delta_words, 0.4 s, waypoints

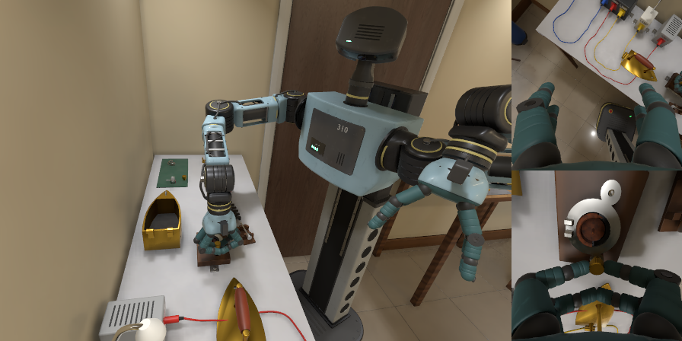R -47 544 541, 5 99 -12, 92 0 39, 11, tips 19 -13 109, 19 14 109, -19 5 105, -19 -6 104. L 279 266 316, -32 90 -30, -74 -4 68, 112, tips 19 66 131, 19 -66 131, -19 -66 131, -19 66 131. Base. Camera 583, 4 46 89, 100 -10 0

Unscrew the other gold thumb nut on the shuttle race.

R right 10 away 8 ccw 38 open 5t500496500i500503500m500503500r500497500 L right 0 B500500500
